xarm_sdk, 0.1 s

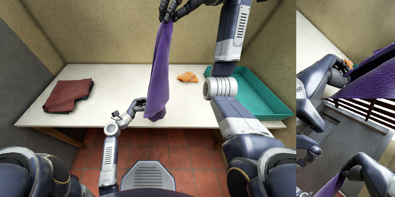R 422 -50 546, -31 69 -66, -27 60 75, 0, tips 14 43 125, 22 52 126, 5 51 126, -13 47 122, -28 49 109. L 437 -10 159, 20 -98 0, -98 -20 0, 14, tips 15 -32 124, 21 -61 125, 4 -62 125, -13 -62 122, -28 -64 109. Base. Head 0 52. Camera 109 0 620, 62 0 -79, 0 -100 0
right.set_servo_cartesian([421.9, -49.7, 546.3, 131.1, -0.2, -155.6])
right.set_gripper_position(0)
right.move_thumb(14.0, 42.8, 125.1)
right.move_index(21.8, 52.0, 126.1)
right.move_middle(4.8, 51.1, 126.4)
right.move_ring(-12.6, 47.0, 121.6)
right.move_little(-27.7, 48.5, 109.4)
left.set_servo_cartesian([437.2, -9.5, 159.2, 59.3, -89.8, 42.0])
left.set_gripper_position(126)
left.move_thumb(15.0, -32.2, 124.3)
left.move_index(20.9, -61.1, 125.1)
left.move_middle(3.9, -61.7, 125.2)
left.move_ring(-12.7, -61.5, 122.0)
left.move_little(-27.7, -64.2, 109.3)
base.move(0.0, 0.0, 0.0)
head.move(0.1, 51.7)

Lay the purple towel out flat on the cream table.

right.set_servo_cartesian([421.7, -49.7, 546.5, 131.1, -0.2, -155.5])
right.move_thumb(21.0, 83.6, 102.2)
right.move_index(18.2, 28.4, 114.3)
right.move_middle(5.0, 38.4, 119.4)
right.move_ring(-12.6, 46.9, 121.7)
left.set_servo_cartesian([438.3, -11.4, 156.7, 56.2, -89.8, 45.1])
left.set_gripper_position(124)
left.move_thumb(15.2, -32.3, 124.5)
left.move_index(21.0, -61.0, 125.4)
left.move_ring(-12.6, -61.6, 122.0)
left.move_little(-27.6, -64.4, 109.3)
base.move(0.1, -0.2, 0.0)
